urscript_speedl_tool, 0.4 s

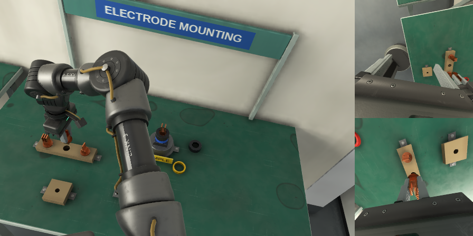R -270 787 539, 0 100 1, -24 1 -97, 18. L -513 641 357, 0 100 0, 53 0 85, 110. Camera 903, 11 76 64, 99 -14 0

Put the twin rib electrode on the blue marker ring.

speedl(in_tool([0.118, 0.042, -0.065, -0.01, 0.01, -0.73]), a=5) # right
rq_move(255) # right
speedl(in_tool([0.000, 0.000, 0.000, 0.00, 0.00, 0.00]), a=5) # left
rq_move(0) # left
